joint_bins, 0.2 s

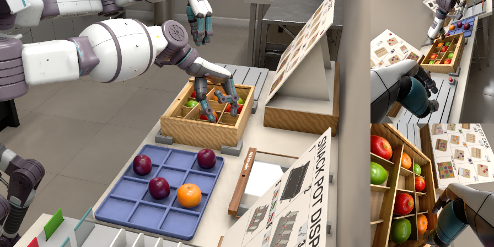R joints 135 21 -100 86 55 -59 23, 928 49 889, 37 -37 -85, 70 72 -1, 30, tips 22 23 153, 22 93 154, 9 55 89. L joints 98 69 -41 96 96 -79 -22, 746 436 960, 0 0 -100, -71 71 0, 16, tips 22 -40 153, 34 -76 155, 9 -76 154. Torso joints 274. Base. Camera 1154 -966 1459, -27 82 -50, 95 31 -1

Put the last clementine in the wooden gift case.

134 140 133 130 150 135 106 65 128 128 128 128 128 128 128 128 131 129 127 128 128 128 127 129 33 128 128 128 128 128 128 128 128 128 126 128 128 128
